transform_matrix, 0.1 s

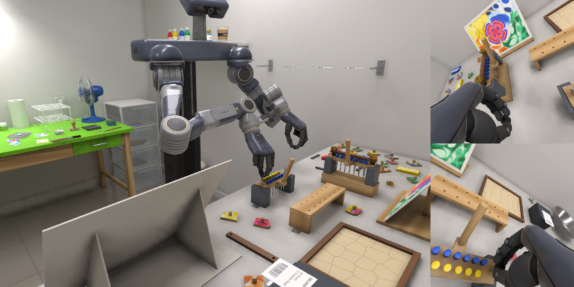R 439 -81 122, 0 0 -100, 95 -32 0, 7, tips 14 34 125, 23 53 125, 6 59 126, -10 42 60, -21 40 54. L 405 189 152, 0 0 -100, -96 -26 0, 8, tips 16 -37 123, 23 -60 125, 6 -60 125, -10 -43 56, -22 -42 51. Base. Camera 958 -848 509, -67 68 -29, 71 70 -1
right matrix: 0.323 0.946 0.001 0.439 0.946 -0.323 -0.002 -0.081 -0.001 0.002 -1.000 0.122; gripper: 0.007; thumb: 0.014 0.034 0.125; index: 0.023 0.053 0.125; middle: 0.006 0.059 0.126; ring: -0.010 0.042 0.060; little: -0.021 0.040 0.054
left matrix: 0.263 -0.965 0.003 0.405 -0.965 -0.263 0.003 0.189 -0.002 -0.003 -1.000 0.152; gripper: 0.008; thumb: 0.016 -0.037 0.123; index: 0.023 -0.060 0.125; middle: 0.006 -0.060 0.125; ring: -0.010 -0.043 0.056; little: -0.022 -0.042 0.051
base: 0.000 0.000 0.000

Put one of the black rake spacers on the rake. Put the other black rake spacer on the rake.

right matrix: 0.323 0.946 0.002 0.439 0.946 -0.323 -0.002 -0.081 -0.001 0.002 -1.000 0.118; gripper: 0.000; thumb: 0.013 0.038 0.124; middle: 0.006 0.054 0.123; ring: -0.011 0.042 0.059
left gripper: 0.000; thumb: 0.016 -0.041 0.122; index: 0.023 -0.058 0.124; middle: 0.006 -0.058 0.124; ring: -0.011 -0.043 0.056; little: -0.021 -0.042 0.051
